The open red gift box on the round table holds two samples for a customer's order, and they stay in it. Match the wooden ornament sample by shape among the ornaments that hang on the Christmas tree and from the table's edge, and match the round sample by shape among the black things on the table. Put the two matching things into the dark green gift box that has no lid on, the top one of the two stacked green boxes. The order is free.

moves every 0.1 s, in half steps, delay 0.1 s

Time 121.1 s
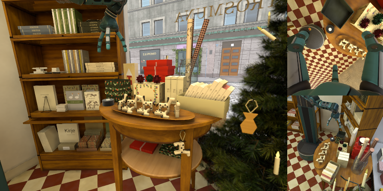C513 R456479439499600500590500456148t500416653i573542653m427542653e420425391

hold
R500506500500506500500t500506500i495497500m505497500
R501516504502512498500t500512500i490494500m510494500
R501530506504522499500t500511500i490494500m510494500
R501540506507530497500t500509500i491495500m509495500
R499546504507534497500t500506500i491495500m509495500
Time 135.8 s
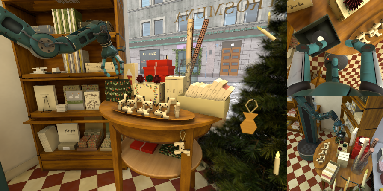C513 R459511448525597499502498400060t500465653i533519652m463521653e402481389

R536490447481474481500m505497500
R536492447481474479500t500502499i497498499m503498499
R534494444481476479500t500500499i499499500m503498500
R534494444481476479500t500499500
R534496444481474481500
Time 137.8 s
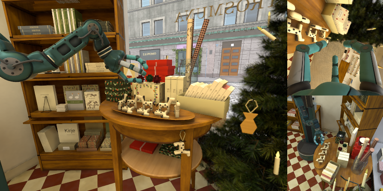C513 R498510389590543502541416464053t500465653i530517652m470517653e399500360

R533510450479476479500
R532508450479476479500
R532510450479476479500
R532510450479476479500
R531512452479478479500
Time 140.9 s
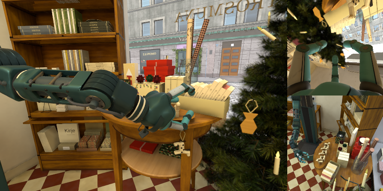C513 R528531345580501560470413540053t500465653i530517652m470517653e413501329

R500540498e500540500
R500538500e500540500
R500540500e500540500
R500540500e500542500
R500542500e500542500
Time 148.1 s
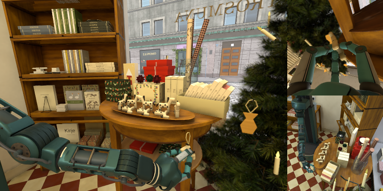C513 R537582355578501562467415542015t500488649i520512653m490506649e422552334

R483430451477476491500
R477422460475474490500
R474420470475474488500
R470420482475474488500
R467422491475474488500
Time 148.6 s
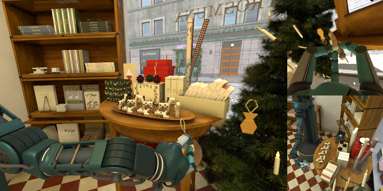C513 R531563345563509577449429550015t500488649i520512653m490506649e422551325

R465424501475474488500
R462426511475472490500
R461426519475472490500
R458428526475474490500
R456430536475474488500
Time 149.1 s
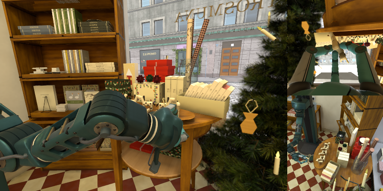C513 R520543347544524586431447550015t500488649i520512653m490506649e424547321

R455434542475474490500
R454436550475474490500
R452438556475472490500
R451442562475472490500
R452444568475474490500
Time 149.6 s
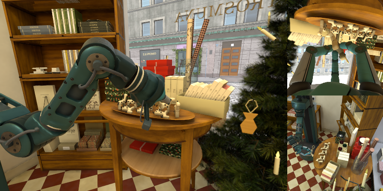C513 R507526360526542587416466542015t500488649i520512653m490506649e428540325

R451448574475474490500
R450452578475474490500
R452456580475474490500
R451458584473474490500
R453462586473474490500
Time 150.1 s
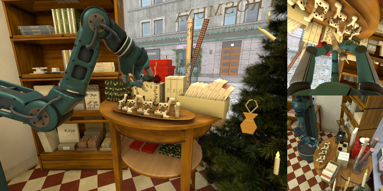C513 R493513381511561579405483526015t500488649i520512653m490506649e434531338

R453466590475474490500
R454470594475474490500
R454474594475474490500
R456478597475474488500
R458482597475476488500
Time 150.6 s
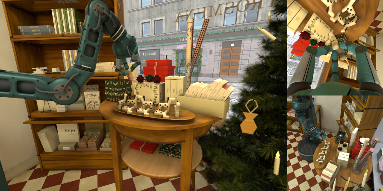C513 R480505406500578563400496505015t500488649i520512653m490506649e435520360

R457488599473476488500
R459490599475474488500
R463494600476474486500
R465500600476476486500
R465506600476476486500
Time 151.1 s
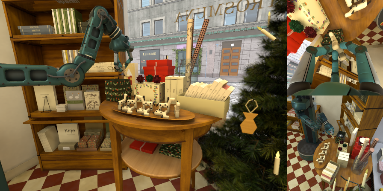C513 R470503432497591541402506480015t500488649i520512653m490506649e427509384

R467508600476476486500
R472512597478476487500
R477516590480478487500
R484516568484482488500
R489510547489488490500
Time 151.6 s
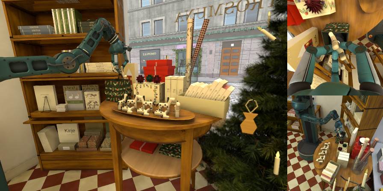C513 R462507457501598520410509457015t500488649i520512653m490506649e413497402

R497506524497494495500
R501502508
hold
hold
hold
R500518502500504500500
